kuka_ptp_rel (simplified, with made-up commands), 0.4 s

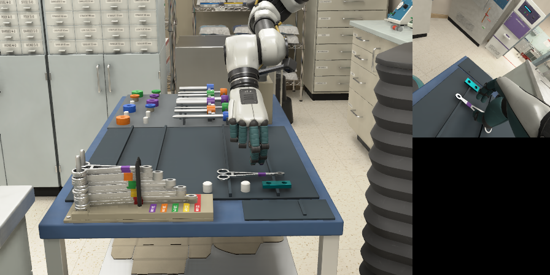R joints -30 65 127 58 -43 -9, 330 -314 59, 0 0 -100, 77 64 0, 24, tips 15 28 125, 24 66 125, 7 66 125, -10 40 66, -21 39 59. Torso joints 425. Base. Camera 1216 197 426, -77 -55 -31, -58 82 -1

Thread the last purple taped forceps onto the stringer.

PTP_REL {A1 1.52, A2 -1.99, A3 -0.37, A4 0.20, A5 -2.11, A6 -1.35}
GRIP(23.8)
